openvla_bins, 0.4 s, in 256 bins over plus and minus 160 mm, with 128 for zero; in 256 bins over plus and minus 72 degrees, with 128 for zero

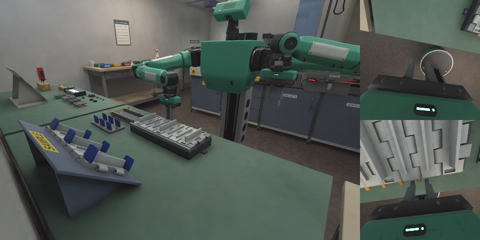R -51 -11 964, 0 93 38, -75 -25 61, 26. L 356 -68 695, 0 92 38, -76 -25 60, 26. Base. Camera 409, 0 -93 -38

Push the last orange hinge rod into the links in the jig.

100 85 156 128 128 128 59 128 128 128 128 128 128 61 128 128 128
